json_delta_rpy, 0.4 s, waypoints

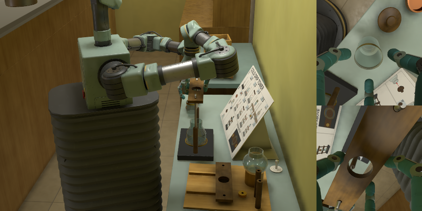R 369 -41 277, 0 0 -100, -94 35 0, 64, tips 0 -52 147, 30 18 146, -28 18 145. L 461 240 115, 0 -1 -100, 60 80 0, 69, tips 0 43 146, 37 -21 146, -36 -21 146. Base. Camera -118 -1537 933, 20 88 -42, 97 -24 -4

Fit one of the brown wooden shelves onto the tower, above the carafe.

{"right": {"position": {"x": -0.4, "y": 0.2, "z": -64.1}, "rotation": {"roll": 0.2, "pitch": 0.3, "yaw": 0.0}, "grip": 0.34, "thumb": {"thumb_x": 0.0, "thumb_y": 20.1, "thumb_z": -2.3}, "index": {"index_x": 0.7, "index_y": -10.1, "index_z": -1.2}, "middle": {"middle_x": 2.6, "middle_y": -14.0, "middle_z": -3.1}}, "left": {"position": {"x": 0.0, "y": 0.0, "z": 0.1}, "thumb": {"thumb_x": 0.0, "thumb_y": 0.2, "thumb_z": 0.0}, "index": {"index_x": 0.3, "index_y": -0.1, "index_z": 0.1}, "middle": {"middle_x": -0.2, "middle_y": -0.3, "middle_z": 0.1}}, "base": {"forward": 0.2, "left": 0.2, "turn_left": 0.0}}
